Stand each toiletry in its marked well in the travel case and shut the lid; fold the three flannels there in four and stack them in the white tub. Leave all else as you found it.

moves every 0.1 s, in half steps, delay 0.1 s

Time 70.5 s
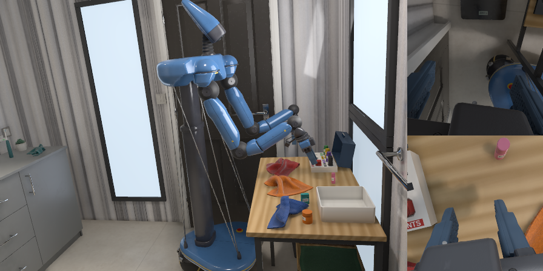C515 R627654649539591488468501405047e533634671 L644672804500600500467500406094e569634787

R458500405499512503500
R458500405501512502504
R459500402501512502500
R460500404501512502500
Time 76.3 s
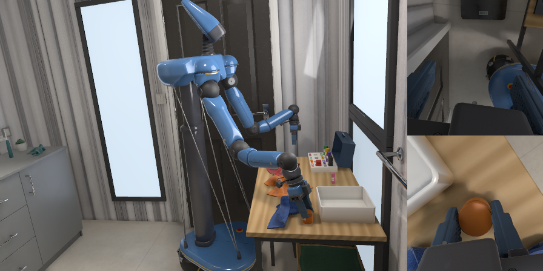C515 R585670547526594479437500423039e529620628 L644672804500600500467500406094e569634787

R498500501500500500497
hold
R500500500500500500497
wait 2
R501498502500500500497
hold
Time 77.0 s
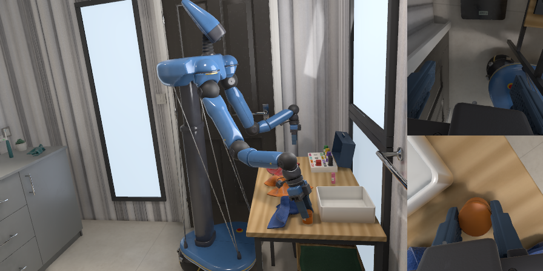C515 R585670547526594479437500423038e529620628 L644672804500600500467500406094e569634787

R498500501
hold
hold
R497498499
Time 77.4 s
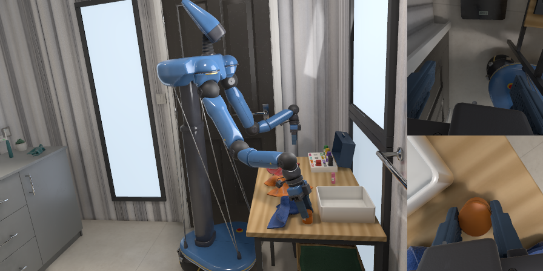C515 R585670547526594479437500423038e529620629 L644672804500600500467500406094e569634787

hold
hold
hold
R500486500
R499472503
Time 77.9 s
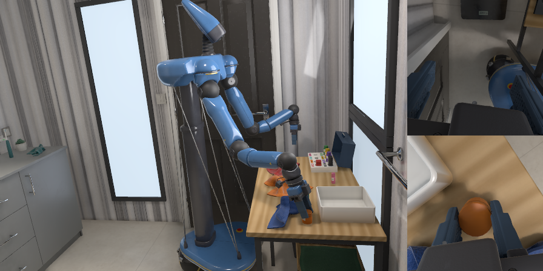C515 R585670547526594479437500423038e529620628 L644672804500600500467500406094e569634787

R500456504
R500442513
R509436531
R517442551
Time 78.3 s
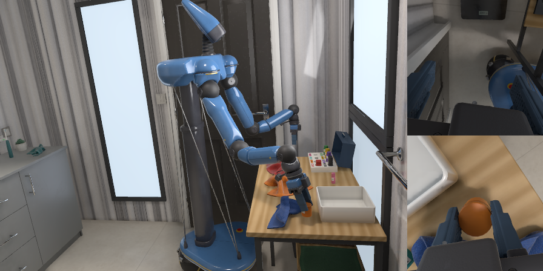C515 R585661548526594479437500423038e529620629 L644672804500600500467500406094e569634787

R526454569500498500500
R531470584500496500500
R537486593500492500500
R540496596500490500500
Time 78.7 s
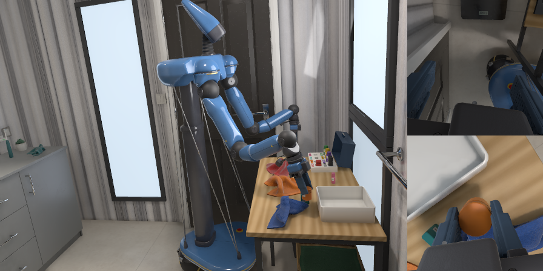C515 R590650563527594479438500422038e531624636 L644672804500600500467500406094e569634787

R541500598500490500500
R541502598502490499500
R541502598502490499500
R541500598500490500500
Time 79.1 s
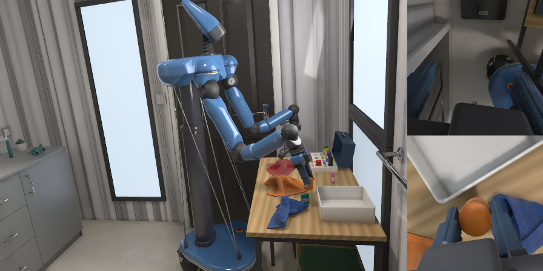C515 R600650585528594481444500417038e532629647 L644672804500600500467500406094e569634787

R541500600500490500500
R539500599503488501500
R541498598502488499500
R541500598500490500500
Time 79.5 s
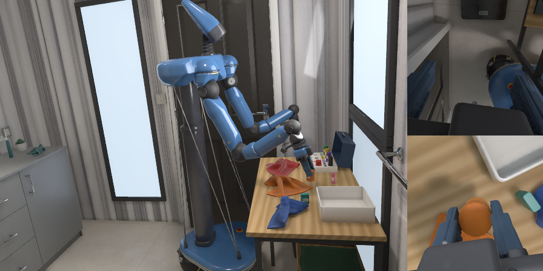C515 R609650607529594483451500413038e533632656 L644672804500600500467500406094e569634787

R541500598500490500500
R541500598502490499500
R540500596502490499500
R541500598500490500500
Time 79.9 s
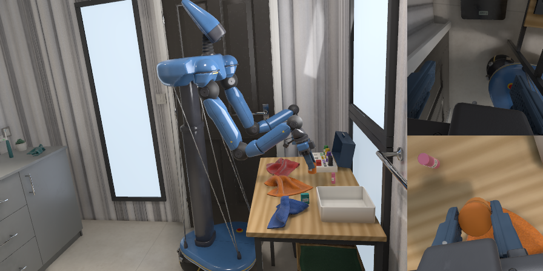C515 R618650629531594485457500410038e535633664 L644672804500600500467500406094e569634787

R541498598500490500500
R541498598502490499500
R541500598502490499500
R539500599500488500500
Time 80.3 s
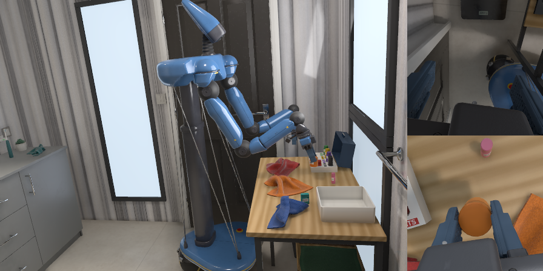C515 R628650651531594488464500407038e539632671 L644672804500600500467500406094e569634787

R539498599500488500500
R538500597502490499500
R539502592502492499500
R538508586500494500500
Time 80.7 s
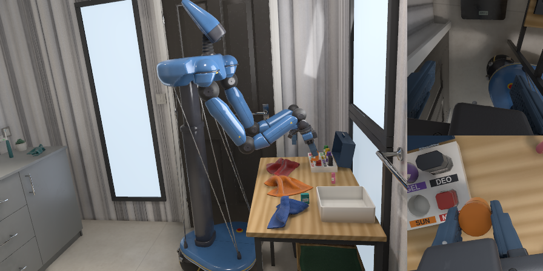C515 R637651673532594490472500404038e545629678 L644672804500600500467500406094e569634787

R535514577500496500500
R531520565
R523526551
R517530534
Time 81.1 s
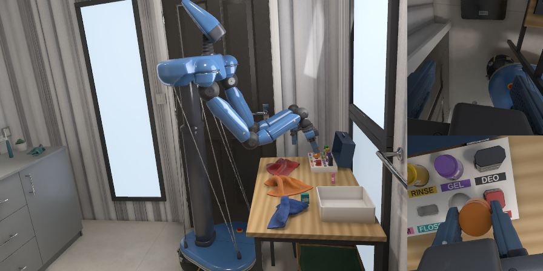C515 R645654690532594491475499403038e551625685 L644672804500600500467500406094e569634787

R509526518
R503518509
hold
hold
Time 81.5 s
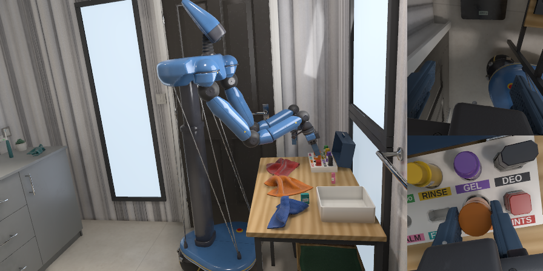C515 R647660696532594491475500403038e552624687 L644672804500600500467500406094e569634787

hold
hold
R500504500
R500512500
R500518500
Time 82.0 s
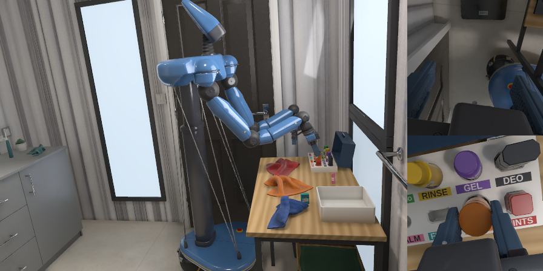C515 R647660696532594492475500403038e552624687 L644672804500600500467500406094e569634787

R499524498
R497526499
R500524500
R500520500
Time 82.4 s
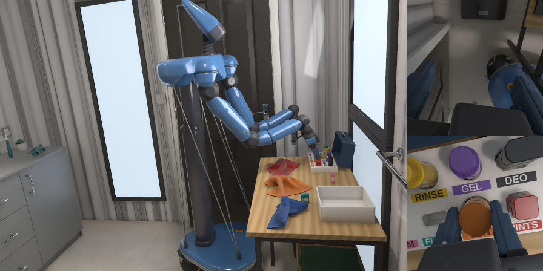C515 R647665695532594492475500403038e551625687 L644672804500600500467500406094e569634787

R500512500
R498506501
hold
hold
